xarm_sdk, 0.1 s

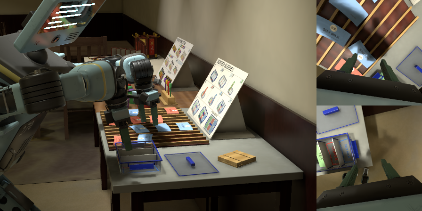R 476 -136 136, 19 5 -98, 36 -93 2, 68. L 475 269 92, 13 6 -99, 73 -68 6, 68. Base. Camera 807 -1562 625, -16 96 -25, 99 16 0
right.set_servo_cartesian([476.1, -136.0, 135.5, 179.0, -11.3, 21.3])
right.set_gripper_position(527)
left.set_servo_cartesian([474.7, 269.4, 92.1, 176.6, -7.7, 47.6])
left.set_gripper_position(522)
base.move(0.0, 0.0, 0.0)

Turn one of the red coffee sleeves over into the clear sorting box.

right.set_servo_cartesian([476.2, -135.8, 135.9, 178.9, -11.3, 21.3])
left.set_servo_cartesian([470.4, 334.1, 91.2, 176.9, -6.1, 59.6])
base.move(0.1, 0.0, 0.0)
